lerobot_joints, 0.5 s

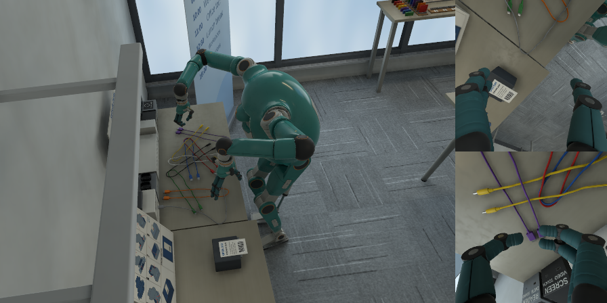R joints 77 73 -60 117 82 -88 24, 439 -251 840, 0 -5 -100, 80 60 -3, 22, tips 0 -20 129, 12 19 130, -12 19 130. L joints 83 122 -60 126 -68 82 -122, 332 423 995, 1 1 -100, -86 -51 -1, 126, tips 0 75 145, 12 -74 147, -12 -74 147. Torso joints 430. Base. Camera 517 1583 2312, -12 -72 -69, -98 21 -5
{"right_j1.pos": 77.0, "right_j2.pos": 72.5, "right_j3.pos": -60.2, "right_j4.pos": 116.6, "right_j5.pos": 81.6, "right_j6.pos": -88.0, "right_j7.pos": 24.4, "right_grip.pos": 18, "right_thumb_x.pos": 0.0, "right_thumb_y.pos": -20.1, "right_thumb_z.pos": 129.5, "right_index_x.pos": 11.5, "right_index_y.pos": 19.3, "right_index_z.pos": 130.4, "right_middle_x.pos": -11.5, "right_middle_y.pos": 18.9, "right_middle_z.pos": 130.5, "left_j1.pos": 82.9, "left_j2.pos": 121.8, "left_j3.pos": -59.6, "left_j4.pos": 125.9, "left_j5.pos": -68.2, "left_j6.pos": 82.2, "left_j7.pos": -121.5, "left_grip.pos": 100, "left_thumb_x.pos": 0.0, "left_thumb_y.pos": 75.1, "left_thumb_z.pos": 145.4, "left_index_x.pos": 11.5, "left_index_y.pos": -74.1, "left_index_z.pos": 146.5, "left_middle_x.pos": -11.5, "left_middle_y.pos": -74.1, "left_middle_z.pos": 146.5, "t1.pos": 430.2, "forward.pos": 0.0, "left.pos": 0.0, "turn_left.pos": 0.0}

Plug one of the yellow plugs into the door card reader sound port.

{"right_j1.pos": 77.1, "right_j2.pos": 72.4, "right_j3.pos": -60.3, "right_j4.pos": 116.4, "right_j5.pos": 81.6, "right_j6.pos": -88.2, "right_j7.pos": 24.4, "right_grip.pos": 18, "right_thumb_x.pos": 0.0, "right_thumb_y.pos": -19.9, "right_thumb_z.pos": 129.1, "right_index_x.pos": 11.5, "right_index_y.pos": 19.7, "right_index_z.pos": 130.3, "right_middle_x.pos": -11.5, "right_middle_y.pos": 18.4, "right_middle_z.pos": 130.4, "left_j1.pos": 82.9, "left_j2.pos": 121.8, "left_j3.pos": -59.7, "left_j4.pos": 125.9, "left_j5.pos": -68.3, "left_j6.pos": 82.1, "left_j7.pos": -121.6, "left_grip.pos": 100, "left_thumb_x.pos": 0.0, "left_thumb_y.pos": 75.1, "left_thumb_z.pos": 145.4, "left_index_x.pos": 11.5, "left_index_y.pos": -74.1, "left_index_z.pos": 146.5, "left_middle_x.pos": -11.5, "left_middle_y.pos": -74.1, "left_middle_z.pos": 146.5, "t1.pos": 430.2, "forward.pos": -1.8, "left.pos": 4.4, "turn_left.pos": -5.1}
